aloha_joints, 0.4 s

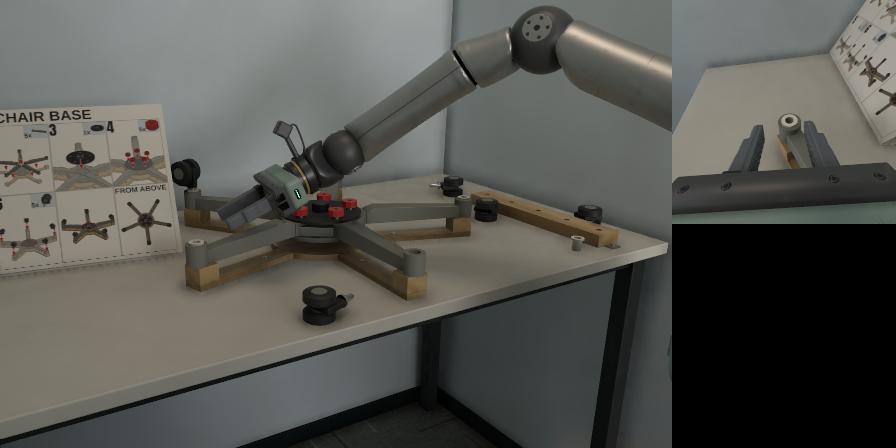R joints 9 64 27 70 72 33 58, 792 232 118, 48 78 -41, 86 -52 2, 45. Torso joints 460. Camera 75 974 427, 54 -79 -30, -82 -57 1
[0.165, 1.110, 0.469, 1.222, 1.255, 0.576, 1.008, 0.41, 0.460]

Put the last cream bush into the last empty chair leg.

[0.271, 0.872, 0.371, 1.552, 1.152, 0.590, 1.016, 0.45, 0.460]
